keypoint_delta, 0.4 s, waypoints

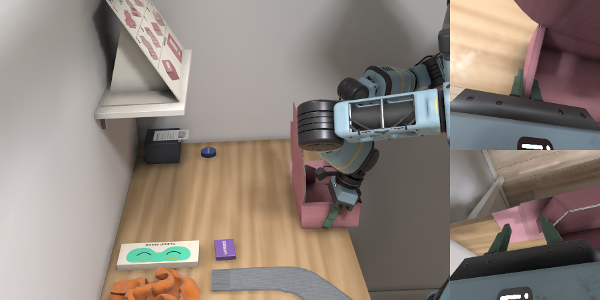R 288 874 1720, -26 97 -1, 2 0 -100, 60. L 230 916 1418, -38 93 -1, -1 0 100, 8. Base. Camera 1716, -2 44 90, 100 5 0

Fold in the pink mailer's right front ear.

R449496463565509504565508495 L501502500498499492497499509 B500500500
